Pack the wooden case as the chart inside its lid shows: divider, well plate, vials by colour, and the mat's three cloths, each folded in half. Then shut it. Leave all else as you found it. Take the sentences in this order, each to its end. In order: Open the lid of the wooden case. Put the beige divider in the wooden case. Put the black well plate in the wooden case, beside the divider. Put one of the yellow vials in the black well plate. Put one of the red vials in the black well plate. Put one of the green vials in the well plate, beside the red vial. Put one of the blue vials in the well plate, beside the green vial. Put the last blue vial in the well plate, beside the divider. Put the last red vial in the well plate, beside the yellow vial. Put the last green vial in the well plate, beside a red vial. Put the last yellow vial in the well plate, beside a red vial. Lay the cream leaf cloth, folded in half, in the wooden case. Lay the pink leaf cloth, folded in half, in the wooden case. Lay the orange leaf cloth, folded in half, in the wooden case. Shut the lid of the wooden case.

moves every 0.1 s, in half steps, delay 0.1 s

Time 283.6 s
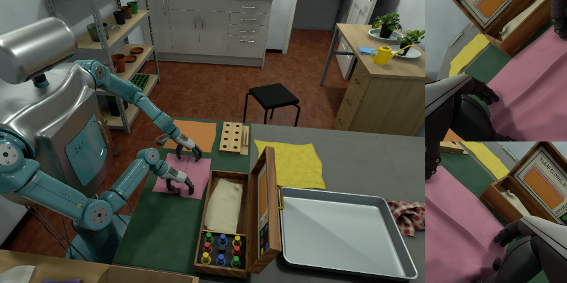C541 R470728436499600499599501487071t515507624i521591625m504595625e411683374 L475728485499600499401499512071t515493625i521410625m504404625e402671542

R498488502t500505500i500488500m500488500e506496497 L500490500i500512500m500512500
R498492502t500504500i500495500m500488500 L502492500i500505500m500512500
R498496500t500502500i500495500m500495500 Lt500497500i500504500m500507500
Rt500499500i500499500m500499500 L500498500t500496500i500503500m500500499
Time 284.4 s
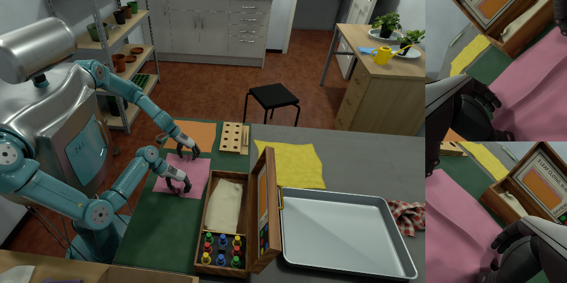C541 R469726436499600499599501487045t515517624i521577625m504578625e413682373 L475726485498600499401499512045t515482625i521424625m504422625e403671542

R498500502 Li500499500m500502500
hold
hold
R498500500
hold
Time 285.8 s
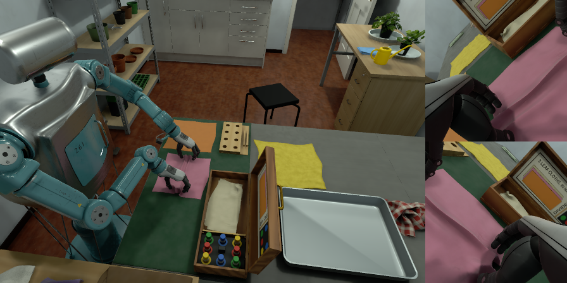C541 R468726437499600499599501487046t515516624i521577625m504578625e412682373 L475726485498600500401498512042t515482625i521424625m504424625e403671542

R500508500502498496500 L498506500499502494500
R502506500 L500506500
R502504500 L500506500
R500502500
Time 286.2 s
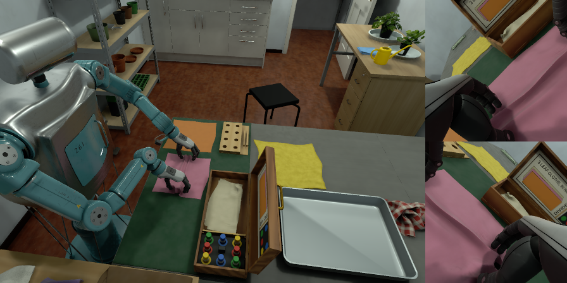C541 R468728437501600501599499488046t515516624i521577625m504578625e412682373 L475728485502600500401502513042t515482625i521424625m504424625e401671542

hold
hold
R500502500
R500504500 L500504500
R500506500 L500506500
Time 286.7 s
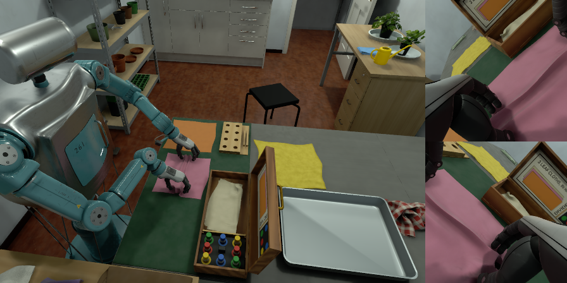C541 R468728437501600501599499488046t515516624i521577625m504578625e411683373 L475728485502600500401502513042t515482625i521424625m504424625e401671542

R500506500 L500506500
R500508500 L500508500
hold
hold
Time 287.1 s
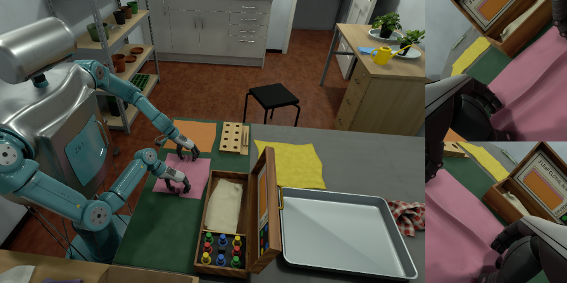C541 R468728437501600501599499488046t515516624i521577625m504578625e411683373 L475728484502600500401502513043t514482625i521424625m504424625e401671542

R500506500
hold
Lt501500499
hold
Rt502500500
Lt502500500
Rt502494500i500506500m500506500 Lt502507500i500494500m500493500
Rt502486500i500512500m500511500 L498506502t502514500i500488500m500485500
Rt502478500i500516500m500518500 Lt502522500i500484500m500478499
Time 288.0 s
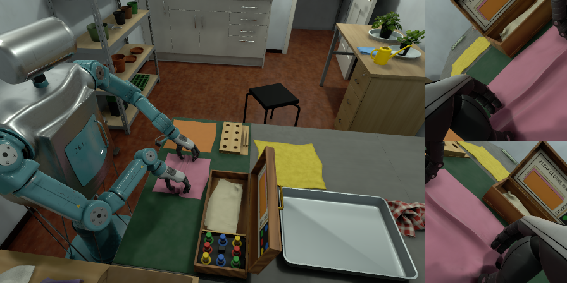C541 R469729437501600501599499488048t514516624i521579625m504579625e411683373 L475729484502600500401502513045t515483624i521423625m504423625e401672542

Rt503470498i500517500m500523499 Lt502527499i500485500m500477498
Rt502471495i500512500m500519499 L494508501t501526498m500489499
Rt501479494m499515499 Lt501520497m500500501
Rt500495498i500502500 Lm500505501
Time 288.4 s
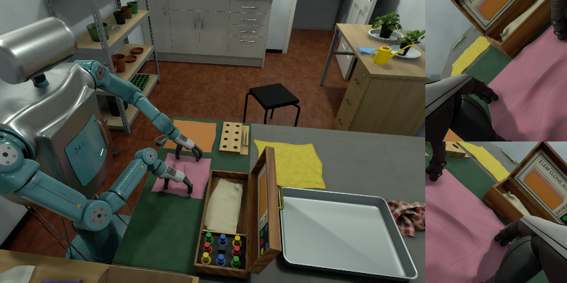C541 R468729437501600501599499488096t517488623i521599626m505601625e411683373 L475729485502600500401502513089t516506624i521405625m504398624e401672542

Rt498507503i500501500 L498506500t499501500i500501500m500502501
R500504498t498511504m499502500 Lt499486503i500505501m500504501
R500506498m499501500 L498508500t499477504i500509501m500506501
Rt500510503m500499501 Lt499475504i500510501m500507501
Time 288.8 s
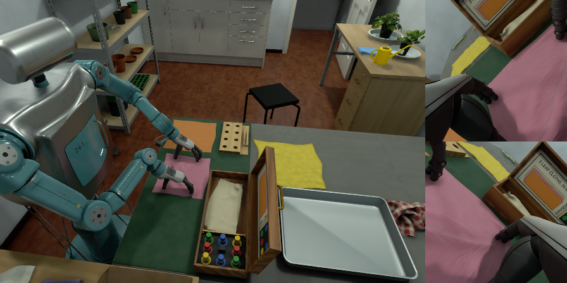C541 R468729437502600501599498488096t516487623i521602626m504607625e411683373 L475729485502600500401502513095t516513623i521405626m504400625e401672542

Rt500515503i500496501m500495501 L500508502
Rt500520504i500492502m500492501 Lm500505500
Rt500521503i500491502m500492501 L502508502t500487501i500501500
Rt500515502 L502506502t500489501m500502500
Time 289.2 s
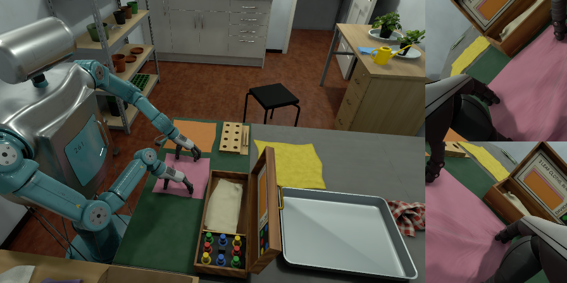C541 R468729437502600501599499488093t516495625i521599626m504605625e411683373 L475729484502600500401502513077t515501625i521414627m504405626e401671542

Rt500510501i500498500 Lt500492500i500499500
R502508498t500506501i500501500m500498500 L500506502t500496500i500497500
R502506498t500503500i500502499m500499500 Lt500497500i500496499m500499500
R500506498t500502500i500503499 Lt500498500
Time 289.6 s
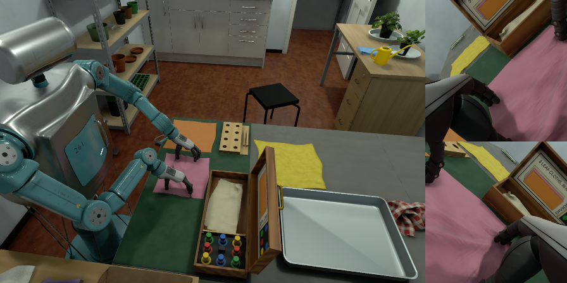C541 R468729437501600501599499488085t515499625i521595627m504602625e411683373 L475729484501600500401502513075t515500625i521413627m504406626e401671542

Rt500501500i500503499m499500500 L500506502t500499500
Rt499500500m500501500 Lt500499500i500499500
Ri500505499 L498506502
Rt500499500 Lt500500499i500499500
L498506502
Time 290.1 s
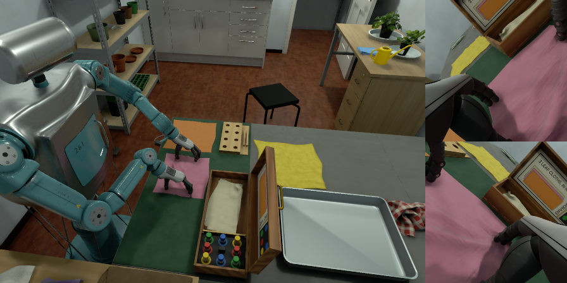C541 R468729437501600501599499488086t515498625i521596627m504602625e411683373 L475729485502600500401502513078t515500625i521409626m504406626e401671542

Ri500503499
Lt500499500i500501500m500501500
Rt500498500 Lm500502500
L498506502
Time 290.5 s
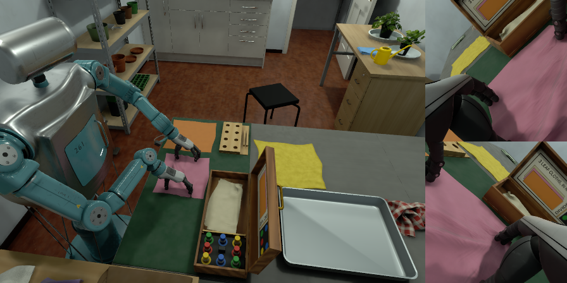C541 R468729437501600501599499488088t515498625i521599626m504602625e411683373 L474729485502600500401502513078t515500624i521409626m504405625e401671542

Li500501500
Rt500501500i500501500 L498508502
Rt500504500i500499500m500499500 Lm500502500
R498508500t500505500
Rt500504500
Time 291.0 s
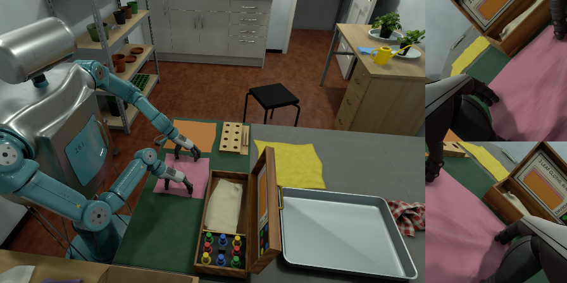C541 R468729437501600501599499488087t516498625i521598627m504602625e411683373 L474729485502600500401502513077t515500624i521410626m504406625e401671542

Rt500502500
Ri500501500
R498502498t500501500m500499500 L498504502
R498496498t500501500i500501499 L498496502
R500488500t500499500i500501499 L500488502
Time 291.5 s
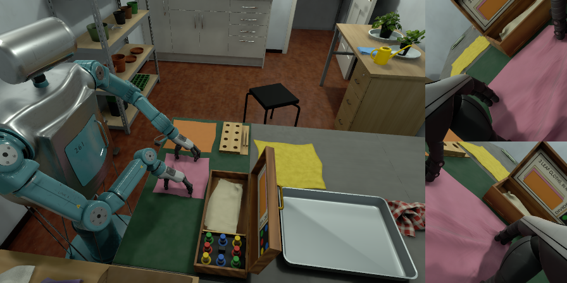C541 R468729437501600501599499488087t516499625i521599626m504602625e411683373 L474729485502600500401502513076t515499624i521410626m504407625e401671542

R500482500 L500484500t500499500
R500486502t499494499i500503499 L500486500t500504500i500494500m500496500
R500494500i500502500
hold
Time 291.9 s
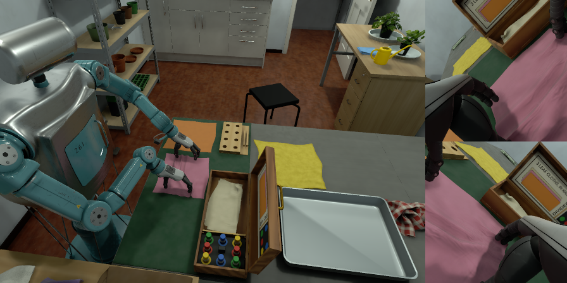C541 R468726437501600501599499488091t515495624i521600625m504602625e411683373 L474726485502600500401502513080t515501624i521407626m504406625e401670543

Rt500498500
R500500500t500502500i500499500m500499500 Lt500498500m500501500
R502498500t500509500i500493500m500493500 L500498498t500492500i500506500m500507500
R504496502498500500500t500513500i500488500m500488500 L498496498500500502500t500487500i500511500m500512500
R506496501t500512500i500489500m500488500 L496494498t500487500i500511500m500512500
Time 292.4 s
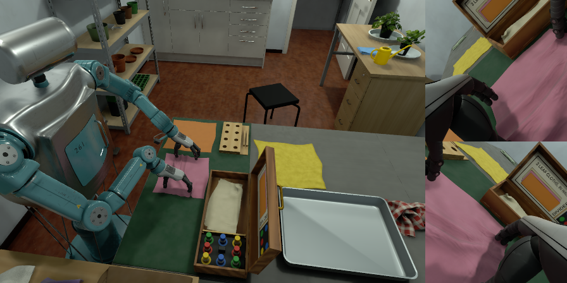C541 R468726437501600501599499488088t515496624i521599626m504600625e412683373 L474726485502600500401502513079t515500624i521406626m504406625e401670543

R506498499t500512500i500490500m500488500 Lt500488500i500510500m500512500
R508500499t500513500i500489500m500488500 L496500500t500496500m500503500
R510500499t500505500i500490500m500489500 L494500501t500496500i500502500m500501500
R510500499t500503500i500496500m500495500 L494500501t500499500i500502500m500503500
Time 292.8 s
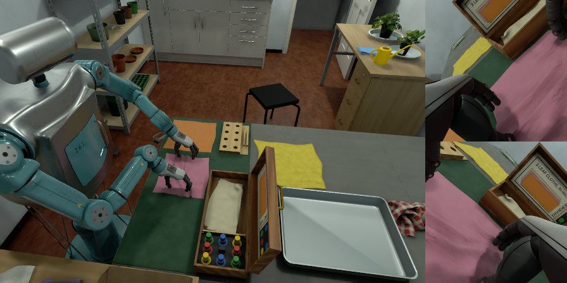C541 R469725437501600500599499488057t515512624i521584626m504584625e412682373 L473725485501600500401501513052t515486624i521419626m504420626e401670544

R510500499t500503500i500496500m500496500 L496500500t500497500i500505500m500505500
R510500499 L496502500t500497500i500503500m500502500
R510502499t500502500i500496500 L494502501t500501500m500501500
R510504499t500499500i500499500 L494502501t500499500i500503500m500502500
